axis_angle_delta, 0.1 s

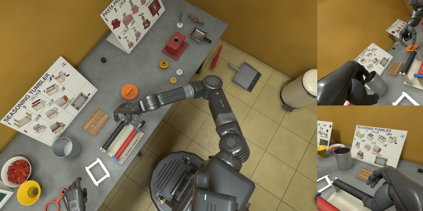R 507 -74 161, -3 55 -83, 99 13 5, 30, tips 15 25 124, 23 70 125, 6 70 125, -10 40 66, -21 39 59. L 451 255 240, 38 -26 -89, -74 50 -46, 25, tips 15 -19 124, 15 -75 125, 6 -44 74, -10 -40 66, -21 -39 60. Base. Camera 213 5 1225, 17 -23 -96, -82 -58 -1

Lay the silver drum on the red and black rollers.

right position: 2.9 5.0 0.5; rotation: -0.50 -0.72 0.48 15.7; gripper: 3.2; thumb: 0.0 -0.2 0.0; index: 0.0 0.1 0.0; middle: 0.0 0.1 0.0; ring: 0.0 0.0 0.0; little: 0.0 0.0 0.0
left position: 0.0 0.0 0.0; gripper: 2.5; thumb: 0.0 0.0 0.0; index: 0.0 0.0 0.0; middle: -0.1 0.0 0.0; ring: 0.0 0.0 0.0; little: 0.0 0.0 0.0
base: 0.0 0.0 0.0
